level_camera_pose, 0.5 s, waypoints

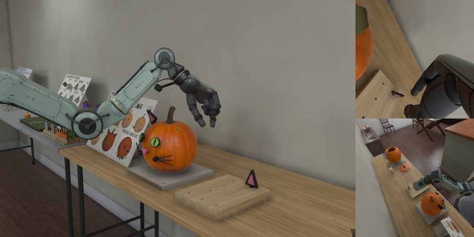R 103 259 1192, 23 80 -55, 84 12 53, 10, tips 19 35 149, 21 77 151, 8 53 90, -13 49 79. Base. Camera 1244, 0 20 98, 100 -1 0
R526565548523580445584512553010t500500500i500500500m500500500r500500500 B500500500

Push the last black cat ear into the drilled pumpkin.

R558601534541578452576500564010r500500499
